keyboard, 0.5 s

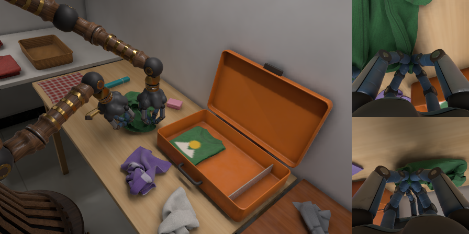R -163 785 969, 35 87 35, 19 -43 88, 11, tips 0 -16 175, 12 -1 173, 0 15 173, -13 -1 173. L -50 813 1011, 0 100 0, 49 0 87, 8, tips 0 15 174, 14 1 172, 1 -13 173, -13 1 173. Base. Camera 850, 5 61 79, 100 -8 0

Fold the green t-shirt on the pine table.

R> a7 r41 s3 k5 q2 j2 x11 L> a8 r58 w11 k2 q5 j4 x8
